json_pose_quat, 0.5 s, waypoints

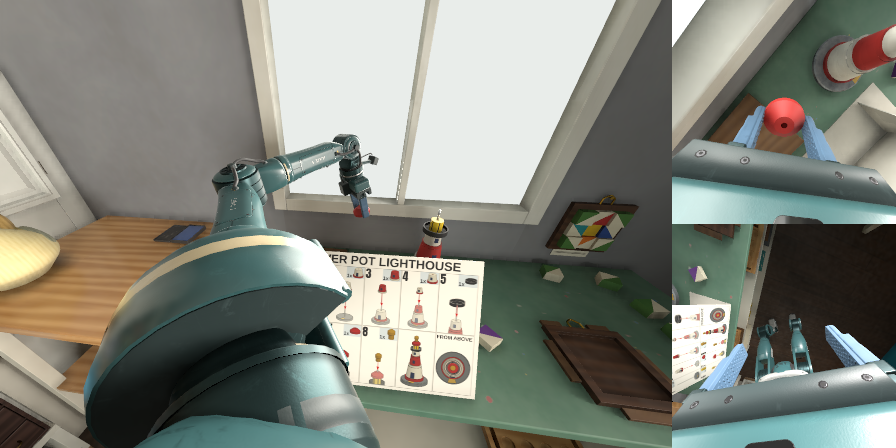R 403 -105 442, 0 0 -100, 0 -100 0, 110. L 407 631 247, 27 -2 -96, -4 -100 1, 52. Base. Head 65 31. Camera 67 82 583, 36 78 -52, 91 -42 0
{"right": {"position": [0.403, -0.105, 0.442], "rotation": [0.000, 1.000, 0.000, 0.000], "gripper": 0.110}, "left": {"position": [0.407, 0.631, 0.247], "rotation": [0.008, 0.990, -0.021, 0.136], "gripper": 0.052}, "base": [0.000, 0.000, 0.000], "head": [1.141, 0.546]}

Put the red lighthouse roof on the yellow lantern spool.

{"left": {"position": [0.490, 0.558, 0.299], "rotation": [0.008, 0.994, -0.052, 0.098], "gripper": 0.047}}
